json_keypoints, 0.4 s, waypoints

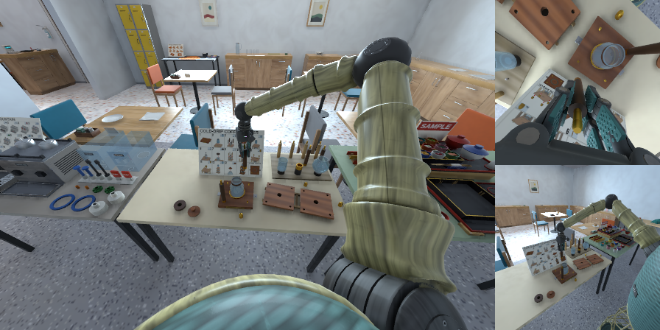R 780 -353 234, 0 0 -100, 22 97 0, 20. Base. Head -27 41. Camera 125 -40 773, 67 -34 -66, -45 -89 0
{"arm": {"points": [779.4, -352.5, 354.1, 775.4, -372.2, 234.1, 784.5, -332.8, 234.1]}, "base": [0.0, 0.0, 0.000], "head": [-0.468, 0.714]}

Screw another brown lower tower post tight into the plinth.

{"arm": {"points": [780.9, -260.3, 306.9, 783.8, -268.9, 186.8, 779.9, -249.3, 187.0]}}
